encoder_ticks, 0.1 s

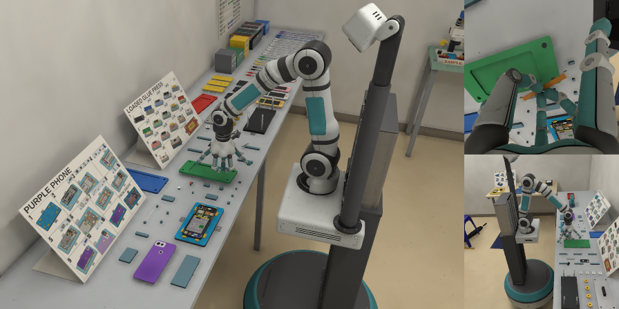R joints 9 5 131 0 43 -114, 435 -59 58, 0 -1 -100, -27 96 -1, 6, tips 0 -10 132, 104 -33 137, 7 9 132, -7 9 132, -104 -33 137. Torso joints 521. Base. Camera 33 1184 1033, 23 -79 -57, -96 -29 1
2149,2110,3540,2043,2540,750,6,0,-10,132,104,-33,137,7,9,132,-7,9,132,-104,-33,137,521,0,0,2048

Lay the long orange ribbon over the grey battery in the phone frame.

2037,2100,3548,2053,2544,661,4,0,-9,131,107,-35,134,7,9,132,-6,9,131,-103,-33,137,521,0,0,2048
